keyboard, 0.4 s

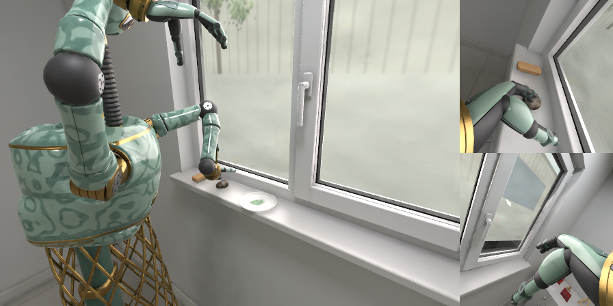R -57 -21 556, 36 90 26, 93 -31 -20, 81, tips 13 -10 103, 18 89 104, 3 90 105. L -35 429 953, 71 37 60, 70 -48 -53, 74, tips 13 4 104, 18 -82 105, 4 -83 105. Camera 1495, -1 34 94, 100 4 0

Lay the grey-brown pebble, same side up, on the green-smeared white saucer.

L> a27 f22 w13 i7 e13 j20
